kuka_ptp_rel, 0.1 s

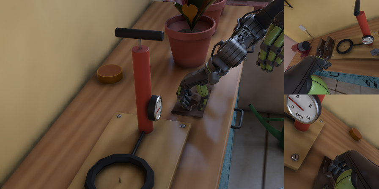R joints 29 31 -44 107 5 -104 85, 477 -234 23, 0 0 -100, 68 -73 0, 30, tips 15 24 124, 21 70 125, 4 69 125, -13 70 121, -28 72 110. L joints 111 30 -86 123 76 -94 92, 412 52 320, 0 0 -100, -100 0 0, 96, tips 15 12 123, 21 -106 124, 4 -106 125, -13 -107 122, -28 -104 102. Torso joints 458. Camera 910 589 700, -26 -79 -56, -93 35 -6

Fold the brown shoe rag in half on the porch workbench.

R: PTP_REL {A1 -0.26, A2 -0.29, A3 -0.50, A4 0.79, A5 -0.32, A6 -0.27, A7 -0.15}
R: GRIP(30.9)
